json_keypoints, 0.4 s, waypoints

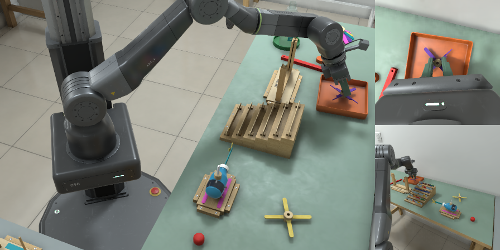R 138 797 842, 14 45 -88, 95 -30 0, 21. Camera 1051 50 1685, -71 18 -68, 25 97 0
{"arm": {"points": [120.9, 743.3, 948.1, 118.4, 803.0, 842.0, 157.5, 790.5, 842.1]}}

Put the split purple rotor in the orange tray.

{"arm": {"points": [120.3, 743.2, 939.2, 120.1, 802.2, 833.2, 154.6, 791.2, 833.2]}}
